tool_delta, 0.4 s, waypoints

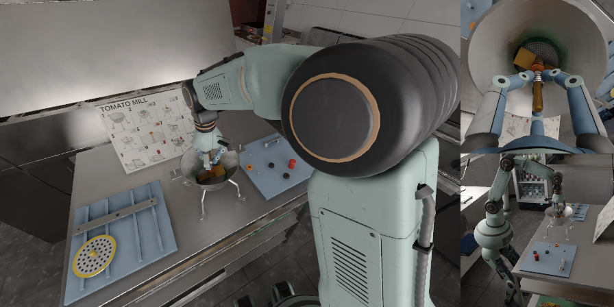R -70 454 405, 1 100 -1, -89 0 -46, 15, tips 0 -14 146, 14 8 146, -13 8 146. Base. Camera 632, 0 71 70, 100 0 0

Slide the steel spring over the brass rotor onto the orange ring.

R500500514500500500485t500507497i492495496m508495496
